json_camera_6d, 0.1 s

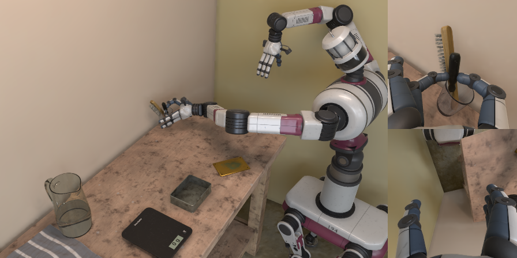R 378 -297 1871, 0 82 58, -67 43 -60, 126, tips 0 -75 145, 23 74 147, 0 74 147, -23 74 147. L -147 -100 1914, -97 -3 23, 16 -81 56, 13, tips 0 18 129, 23 -94 136, 0 -13 131, -23 -94 137. Camera 1144, 0 -82 -58
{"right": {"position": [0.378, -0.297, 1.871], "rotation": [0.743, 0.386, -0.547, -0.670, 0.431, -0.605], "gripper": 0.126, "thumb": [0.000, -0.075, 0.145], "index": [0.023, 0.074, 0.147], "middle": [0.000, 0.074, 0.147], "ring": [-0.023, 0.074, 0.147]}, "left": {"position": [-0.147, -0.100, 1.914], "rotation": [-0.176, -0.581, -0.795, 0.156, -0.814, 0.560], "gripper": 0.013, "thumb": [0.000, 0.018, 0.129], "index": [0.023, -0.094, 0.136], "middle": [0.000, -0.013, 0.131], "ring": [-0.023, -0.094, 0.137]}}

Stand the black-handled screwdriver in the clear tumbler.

{"right": {"position": [0.378, -0.297, 1.871], "rotation": [0.743, 0.386, -0.547, -0.670, 0.431, -0.605], "gripper": 0.126, "thumb": [0.000, -0.075, 0.145], "index": [0.023, 0.074, 0.147], "middle": [0.000, 0.074, 0.147], "ring": [-0.023, 0.074, 0.147]}, "left": {"position": [-0.146, -0.098, 1.915], "rotation": [-0.176, -0.581, -0.795, 0.156, -0.813, 0.560], "gripper": 0.012, "thumb": [0.000, 0.019, 0.128], "index": [0.023, -0.094, 0.136], "middle": [0.000, -0.013, 0.131], "ring": [-0.023, -0.095, 0.137]}}
